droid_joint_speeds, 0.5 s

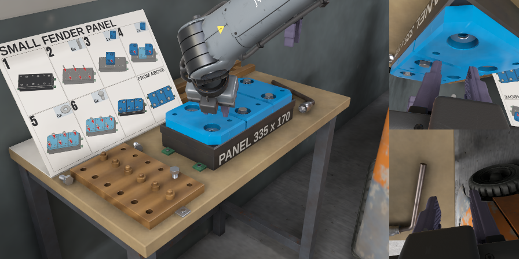R joints -13 30 -8 94 -62 -59 64, 289 -321 112, 0 0 -100, 17 -99 0, 40. L joints -43 11 9 98 -48 -16 153, 167 192 106, 35 -56 -75, 88 48 6, 33. Torso joints 728. Base. Camera -362 831 511, 60 -64 -48, -74 -68 -1

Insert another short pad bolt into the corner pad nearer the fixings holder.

[0.00, 0.00, 0.00, 0.00, 0.01, 0.00, 0.00, 0.58, 0.15, -0.09, 0.18, 0.12, 0.38, -1.38, -0.08, 0.65, 0.001, 0.000, 0.000, 0.000]
